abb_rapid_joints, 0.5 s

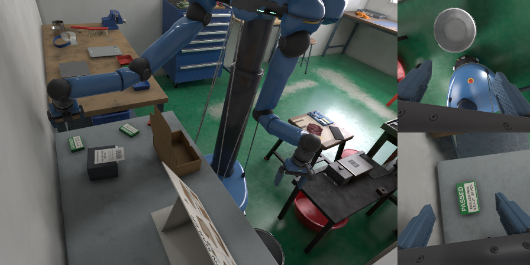R joints 14 54 44 -26 -103 -82, 653 -452 957, -20 -39 -90, -89 45 0, 94. L joints 51 -12 123 4 -108 162, 273 426 831, 9 0 -100, 51 -86 4, 94. Torso joints 669. Base. Camera 1079 372 1621, -69 -35 -64, -53 84 11
T_ROB_R: MoveAbsJ [13.6,54.0,44.1,-26.0,-103.2,-81.5], vmax, fine, tool0;
T_ROB_R: g_MoveTo 94.0;
T_ROB_L: MoveAbsJ [50.6,-11.6,123.3,4.1,-108.1,161.6], vmax, fine, tool0;
T_ROB_L: g_MoveTo 94.0;
Set_torso [668.8];
Set_base [0.0,0.0,0.0];

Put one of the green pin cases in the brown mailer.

T_ROB_R: MoveAbsJ [13.6,54.0,45.1,-26.1,-104.1,-82.0], vmax, fine, tool0;
T_ROB_L: MoveAbsJ [50.5,-11.4,124.2,4.2,-109.2,161.8], vmax, fine, tool0;
Set_torso [613.7];
Set_base [-0.1,0.0,0.0];
